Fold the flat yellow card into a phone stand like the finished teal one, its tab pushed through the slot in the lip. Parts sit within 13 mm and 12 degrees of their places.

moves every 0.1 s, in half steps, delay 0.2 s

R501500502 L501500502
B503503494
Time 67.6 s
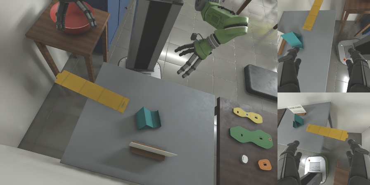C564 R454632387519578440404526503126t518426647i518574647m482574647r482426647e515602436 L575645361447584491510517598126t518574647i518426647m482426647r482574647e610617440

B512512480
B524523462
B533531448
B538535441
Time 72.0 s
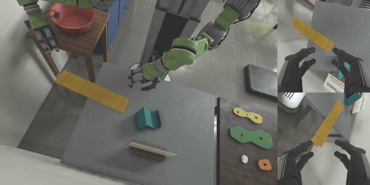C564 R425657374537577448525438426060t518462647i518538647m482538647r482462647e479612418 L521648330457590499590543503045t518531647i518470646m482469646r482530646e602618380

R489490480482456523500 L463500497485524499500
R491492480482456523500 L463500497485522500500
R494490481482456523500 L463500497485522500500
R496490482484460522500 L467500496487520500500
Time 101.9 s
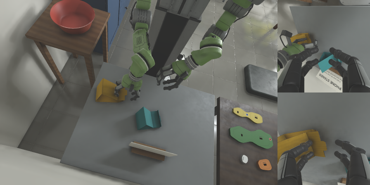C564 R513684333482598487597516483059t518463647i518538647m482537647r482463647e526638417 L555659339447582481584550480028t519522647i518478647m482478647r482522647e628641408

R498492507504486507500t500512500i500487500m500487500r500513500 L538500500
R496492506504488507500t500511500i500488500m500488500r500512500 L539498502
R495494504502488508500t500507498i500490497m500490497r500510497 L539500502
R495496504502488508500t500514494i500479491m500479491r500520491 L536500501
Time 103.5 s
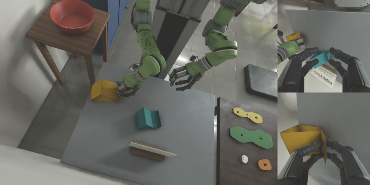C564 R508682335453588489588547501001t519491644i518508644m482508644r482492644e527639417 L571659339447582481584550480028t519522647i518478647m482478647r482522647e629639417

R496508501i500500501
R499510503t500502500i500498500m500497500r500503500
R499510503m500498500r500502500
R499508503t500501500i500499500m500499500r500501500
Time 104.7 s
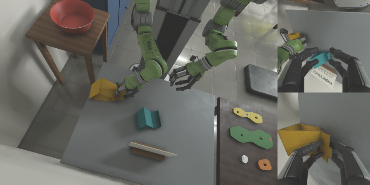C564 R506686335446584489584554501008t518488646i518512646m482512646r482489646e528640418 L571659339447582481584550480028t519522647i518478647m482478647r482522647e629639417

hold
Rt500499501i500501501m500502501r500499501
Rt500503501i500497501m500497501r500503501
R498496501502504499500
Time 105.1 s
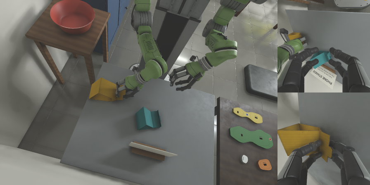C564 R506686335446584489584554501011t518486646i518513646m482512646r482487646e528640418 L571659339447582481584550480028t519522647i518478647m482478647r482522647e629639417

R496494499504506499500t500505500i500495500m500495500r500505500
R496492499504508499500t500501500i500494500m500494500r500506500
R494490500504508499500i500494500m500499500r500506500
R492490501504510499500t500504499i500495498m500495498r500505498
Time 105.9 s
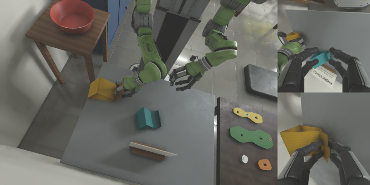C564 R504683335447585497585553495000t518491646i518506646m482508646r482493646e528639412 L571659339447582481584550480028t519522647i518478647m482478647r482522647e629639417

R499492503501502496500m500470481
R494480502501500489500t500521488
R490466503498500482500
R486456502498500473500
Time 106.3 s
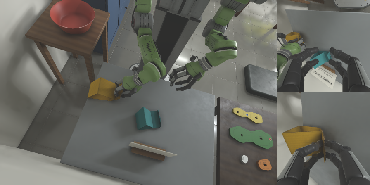C564 R504682335448585498585552494000t518493645i518505645m482506645r482494645e528638412 L571659339447582481584550480028t519522647i518478647m482478647r482522647e629639417

R484450503497500472500
R484448503497500472500
R486454502498500475500
R488464502500500479500
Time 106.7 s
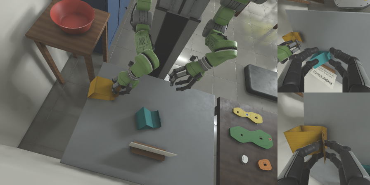C564 R501673335466594496594534494000t518493645i518505645m482506645r482494645e526634411 L571659339447582481584550480028t519522647i518478647m482478647r482522647e629639417

R492474501500500485500
hold
hold
hold
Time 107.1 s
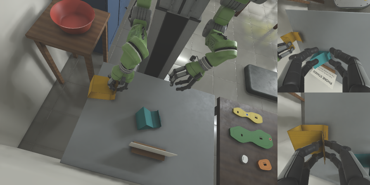C564 R500666335479598496598521494000t518493645i518505645m482506645r482494645e524630410 L571659339447582481584550480028t519522647i518478647m482478647r482522647e629639417

R503498501500508500500 L499498503497506499500t500501500i500498500m500498500r500501500
R501498502500518500500 L494500502497510497500t500504500i500496500m500496500r500504500
R501498502500532500500 L485500500494516494500
R498496501497546499500 L481500500489524491500
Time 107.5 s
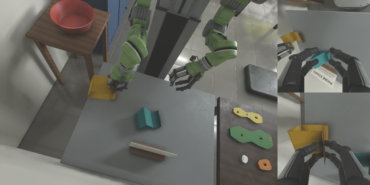C564 R500666335479598496597521492000t518493645i518505645m482506645r482494645e524630409 L571659339447583482584549478029t519523647i518478647m482478647r482522647e628639416

R498494501497554499500 L480500502488528489500
R499496503497556499500 L478500503488530489500
R497496503498556501500 L478500503488530489500
R495496504498556501500t500522487i500472482e494480483 L478500503488530489500
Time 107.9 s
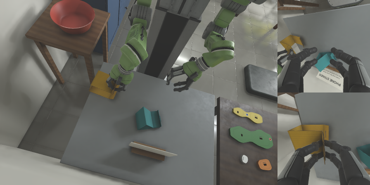C564 R499665335479598503588520457000t518493645i518505645m482506645r482494645e524624406 L566659340450585485581541459036t518526647i518474647m482474647r482526647e628640410

R494494502498556501500 L475500502488530489500e489506472
R496494501497556499500 L477500501488530489500e486508471
R494496502498556501500 L478500503488530489500
R493496504498556501500 L478500503486530490500
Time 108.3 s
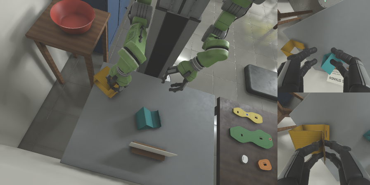C564 R499665335481598509567519428000t518493645i518505645m482506645r482494645e523621404 L562660340453588488574531440036t518526647i518474647m482474647r482526647e626641406

R493498504498556501500e493486490 L478500503486530490500
R491498505496556501500e492494488 L478502503487530487500
R491498505498556501500e493494490 L478500503487530487500
R491498505498556501500e491494490 L478500503488530489500
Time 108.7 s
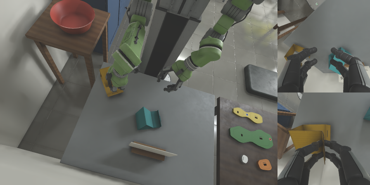C564 R497664336486598515531518407000t518493645i518505645m482506645r482494645e522616401 L557660340458590489560519423036t518526647i518474647m482474647r482526647e623641401

R489498506499556503500e491492490 L478502503488530489500
R489500506501556502500e489494491 L476502504488530489500
R487498506500556500500 L478500503488530489500
R487500506500556500500 L478500503488530489500
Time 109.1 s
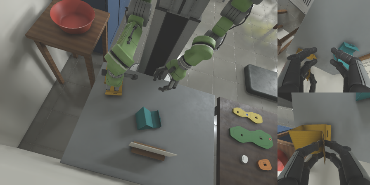C564 R495664337492598518490517402000t518493645i518505645m482506645r482494645e520615399 L552661340464593490542507410036t518526647i518474647m482474647r482526647e619641396

R487498506498556501500e489490497 L478498503486530490500
R485498507498558501500e489496497 L478500503486530490500
R484498509500556500500e487500498 L478504503489528491500e487500492
R486498509500556500500m500471482e487496500 L478508503491526490500e482498491
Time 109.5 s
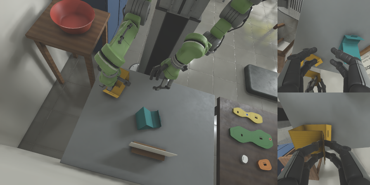C564 R492664338500598520451517415000t518493645i518505645m482506645r482494645e517612398 L547661340470595489521495402036t518526647i518474647m482474647r482526647e614641393

R486500509500556500500 L480520502491518492500
R484500509500556500500e489504504 L480534502495510497500e496506499
R482498510500556500500 L478544503
R482498510500556500500 L480552502
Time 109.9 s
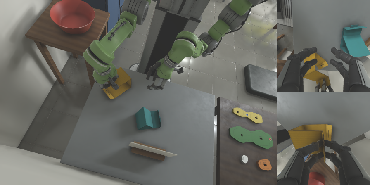C564 R489664339509598518420518443000t518493645i518505645m482506645r482494645e515611398 L543664340475596487502487401036t518526647i518474647m482474647r482526647e611642391

R482498508499554503500 L479554500500500500500
R484500509501550502500 L479552500
R490498507500538500500e497492503 L482550502e498520501
R493498504500524500500e497524503 L484546501e498514501
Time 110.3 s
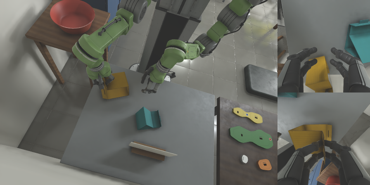C564 R485664341515598513404517480000t518493645i518505645m482506645r482494645e513610400 L537675340475596487500486401036t518526647i518474647m482474647r482526647e610644391

L488534502
L492522502
R503498501500500500500 L496508501
hold
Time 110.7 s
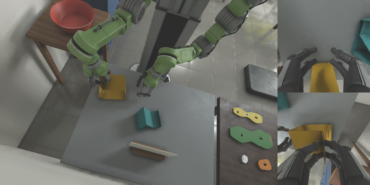C564 R483664341517598510402517500000t518493645i518505645m482506645r482494645e512613400 L534685340475596487500487401036t518526647i518474647m482474647r482526647e610646391

Rt500523486i500472483
hold
L503500501
hold
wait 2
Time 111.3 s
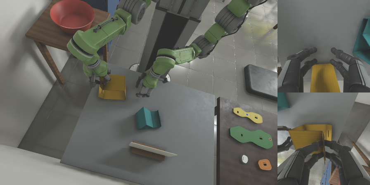C564 R483664341517598510402518500000t518493645i518505645m482506645r482494645e512612400 L533686340475596487500486401036t518526647i518474647m482474647r482526647e610646391

L492500501
L477504501
L462508500498498501500
R503500501 L453508496
R504506501 L458508499
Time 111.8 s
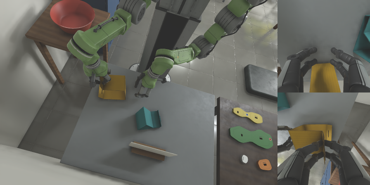C564 R483664341517598510402518500000t518493645i518505645m482506645r482494645e512612400 L531687340475596487500487401036t518526647i518474647m482474647r482526647e608646390

R508512499501500497500 L468506500
R512518498503498495500 L482504502
R514524498503498495500 L492502502
R516526497503498495500 L498500501
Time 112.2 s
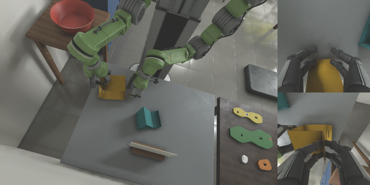C564 R484666341518598511402518500000t518493645i518505645m482506645r482494645e512613400 L521689340475596486501486401036t518526647i518474647m482474647r482526647e602645387

R516526497502498493500
R515528500502500493500
R513526500499500492500 L503498501
R513524500499500492500
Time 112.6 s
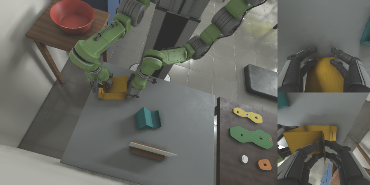C564 R486671340523596513403523499000t518493645i518505645m482506645r482494645e511615398 L520689340475596486501486401036t518526647i518475646m482474647r482526647e601645387

R513524502499500492500
R511520503498500494500
R507512502499500496500
R504504501i500472483m500472483
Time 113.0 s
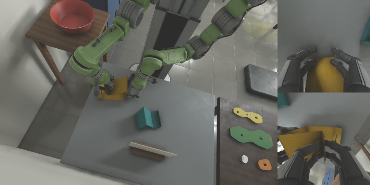C564 R489677340529595514404529499000t518493645i518505645m482506645r482494645e511617398 L520689340475596486501486401036t518526647i518474646m482474647r482526647e601645387

hold
hold
hold
R501500502t500512494i500485493m500485493r500516492
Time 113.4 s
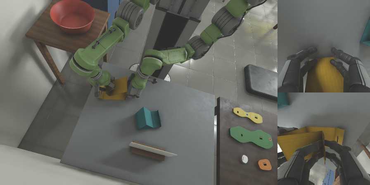C564 R490679340531594514405531499000t518493645i518505645m482506645r482494645e511618398 L520689340475596486501486401036t518526647i518474646m482474647r482526647e601645387

Rt500499500i500499500m500499500r500501500
R498500501499500503500i500501500m500501500r500499500
R498502501499500504500t500499500i500501500m500501500r500499500
R498502501t500499499i500501499m500501499r500499499
R496502499501500504500t500498499i500502499m500501499r500498499
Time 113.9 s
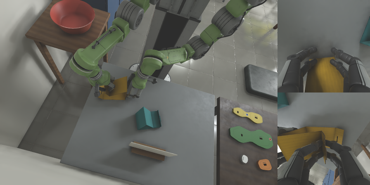C564 R489679340530595513405530499000t518491646i518507646m482509646r482492646e511619398 L520689340475596486501486401036t518526647i518474646m482474647r482526647e601645387

R496502499499500504500t500491500i500511500m500508499r500489500
R496502499499500504500t500482501i500519500m500517500r500480501
R496502501500500506500t500475501i500521501m500523500r500478501
R496502499t500471499i500520501m500521501r500480501
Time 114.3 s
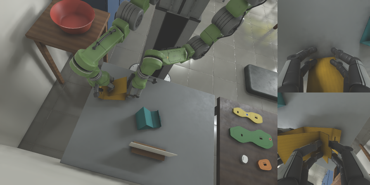C564 R488680340528595513404528498007t518488645i518510645m482512646r482490645e511619398 L520689340475596486501486401036t518526647i518474646m482474647r482526647e601645387

R496504501499498504500t500474498i500514501m500514501r500486501
R494502502500498506500t500481497r500492500
R496502501t500490499r500496500
R498504501499500504500t500498500i500502500
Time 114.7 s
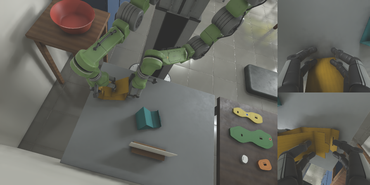C564 R486681340524596513403524498066t518453645i518535647m482536647r482464647e511620398 L520689340475596486501486401036t518526647i518474646m482474647r482526647e601645387

R498504501500500506500t500503502
R498504501500500506500t500506502
R496502501499500504500t500508502
R496504501499500504500t500508501
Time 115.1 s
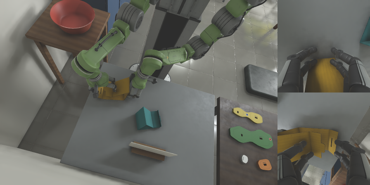C564 R485682339521597514402521498073t518448644i518537647m482537647r482462647e511621398 L520689340475596486501486401036t518526647i518474646m482474647r482526647e601645387

R496506501499500504500t500508501
R498506501499500504500
R498504501t500504500
R498506501501500504500
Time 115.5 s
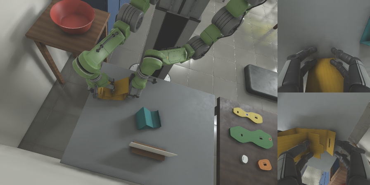C564 R484683339518598513402518498064t518458646i518538647m482538647r482462647e512622398 L520689340475596486501486401036t518526647i518474646m482474647r482526647e601645387

R499508503
R501508502
R501506502t500499500
R503504501
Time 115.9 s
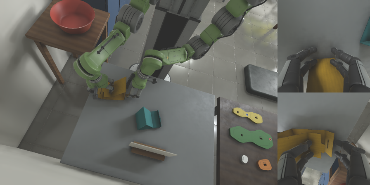C564 R483685339515598514401516498060t518462646i518538647m482538647r482462647e512623398 L520689340475596486501486401036t518526647i518474646m482474647r482526647e601645387

R503502501
hold
hold
hold
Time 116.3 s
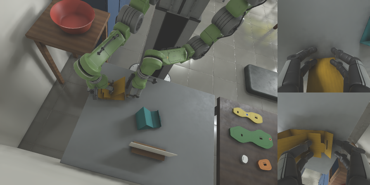C564 R483686339515598514401516498061t518461646i518538647m482538647r482462647e512624398 L520689340475596486501486401036t518526647i518474646m482474647r482526647e601645387

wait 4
R501500502
R498502501
R498504501
R498504501
hold
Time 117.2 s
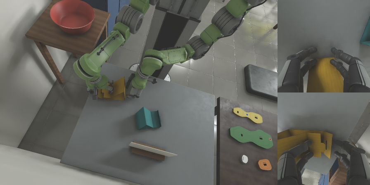C564 R482687339515598514401516498061t518461646i518538647m482538647r482462647e511624398 L520689340475596486501486401036t518526647i518474646m482474647r482526647e601645387

hold
Rt500500501
hold
hold
R501502502499500504500t500501500
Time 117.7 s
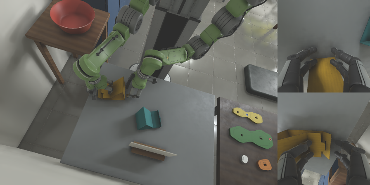C564 R482687339515598514401516498061t518461647i518538647m482538647r482462647e511624397 L520689340475596486501486401036t518526647i518474646m482474647r482526647e601645387

R501506502499500509500
R499506503
R496502501499500504500
R496500501t500500499
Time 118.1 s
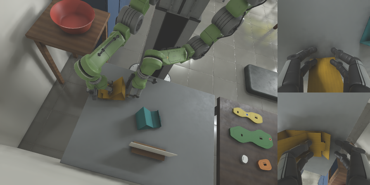C564 R482688339513598513401513498060t518461647i518538647m482538647r482462647e512625398 L520689340475596486501486401036t518526647i518474646m482474647r482526647e601645387

R496498501
R498498501
hold
hold
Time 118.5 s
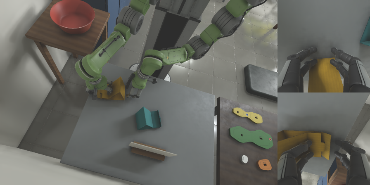C564 R481689339511599513401511498060t518461646i518538647m482538647r482462647e512626398 L520689340475596486501486401036t518526647i518474646m482474647r482526647e601645387

hold
R504500501
R507500502
R507500502
Rt500500501
hold
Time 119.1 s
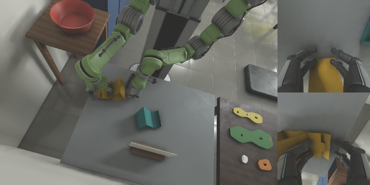C564 R481689339511599513401511498060t518462646i518538647m482538647r482462647e512626398 L520689340475596486501486401036t518526647i518474646m482474647r482526647e601645387

hold
hold
Rt500499500
hold
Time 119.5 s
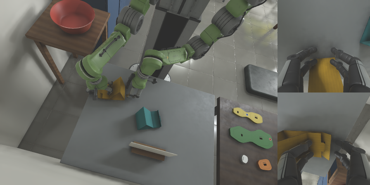C564 R481689339511599513401511498060t518462647i518538647m482538647r482462647e512626398 L520689340475596486501486401036t518526647i518474646m482474647r482526647e601645387

hold
R503496501
R504492501
R507490502
R507492502
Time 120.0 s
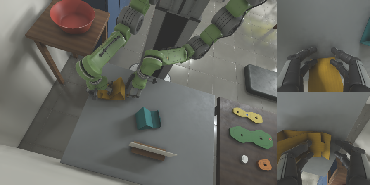C564 R481688339511599513401511498061t518461647i518538647m482538647r482462647e512626398 L520689340475596486501486401036t518526647i518474646m482474647r482526647e601645387

Re499506498 Le500498500
R504502501
R504504501
R503504501
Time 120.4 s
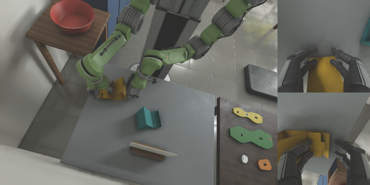C564 R482687339511599513401511498061t518461647i518538647m482538647r482462647e513626399 L520689340475596486501486401036t518526647i518474646m482474647r482526647e601645387

hold
hold
R503500501t500501500
Rt500501499
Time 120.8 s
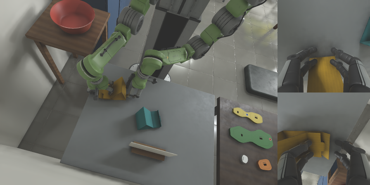C564 R482688339511599513401511498061t518461647i518538647m482538647r482462647e513626399 L520689340475596486501486401036t518526647i518474646m482474647r482526647e601644387

hold
hold
hold
L501500502
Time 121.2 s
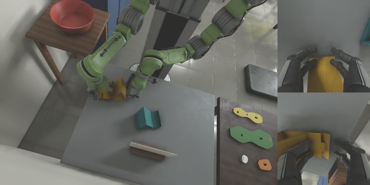C564 R482689339511599513401511498060t518462646i518538647m482538647r482462647e513626399 L520689340475596486501486401036t518526647i518474646m482474647r482526647e601644387

L498500501
Rt500500501 L496498501
L496498501
Rt500499501
hold
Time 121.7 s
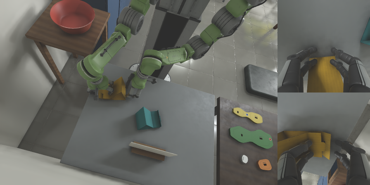C564 R482688339511599513401511498060t518462647i518538647m482538647r482462647e513626399 L519689340475596486501486401036t518526647i518474646m482474647r482526647e600644387

hold
hold
Rt500499500
hold
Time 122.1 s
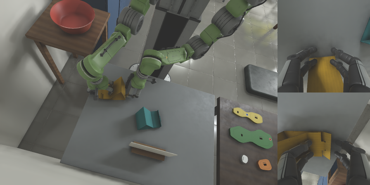C564 R482689339511599513401511498061t518461647i518538647m482538647r482462647e513626399 L519689340475596486501486401036t518526647i518474646m482474647r482526647e600644387

hold
R501498502
R498498501
R496498501
R496500501
hold
Rt500501499
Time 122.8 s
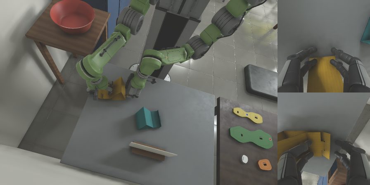C564 R481688339511599513401511498061t518460647i518538647m482538647r482462647e512626398 L519689340475596486501486401036t518526647i518474646m482474647r482526647e600644387

hold
hold
hold
R505498503494500502500t500503500i500497500m500496500r500503500
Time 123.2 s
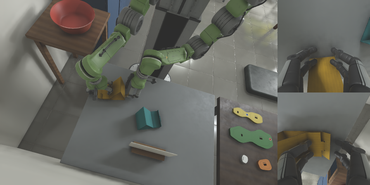C564 R481689339511599513401511498061t518461646i518538647m482538647r482462647e512626398 L519689340475596486501486401036t518526647i518474646m482474647r482526647e600644387

R505498503489500504500t500505501i500495500m500495500r500505500
R506500504485500505500i500495500m500495500
R508500504483500506500t500505501i500495500m500495500r500505500
R509498503489500506500t500505500i500495500m500495500r500505500
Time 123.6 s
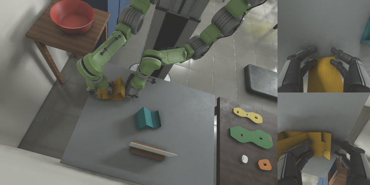C564 R481689339510599509401510497057t518463646i518536647m482535647r482464647e513628401 L519689340475596486501486401036t518526647i518474646m482474647r482526647e600644387

R507498502t500506500i500495500m500495500r500505500
R506498500499500504500t500506500i500495500m500494500r500505500
R507498502t500506500i500494500m500494500r500505500
R509498501501500504500t500506500i500494500m500494500r500505500
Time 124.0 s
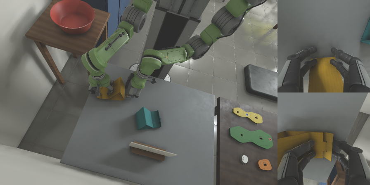C564 R482688339506600501400506497044t518470647i518530647m482529647r482470647e517630406 L519689340475596486501486401036t518526647i518474646m482474647r482526647e600644387

R507498502t500506500i500494500m500494500r500505500
R507498502t500506500i500494500m500494500r500505500
R507498502t500506500i500500499m500494500r500505500
Rt500506500m500494500r500505500
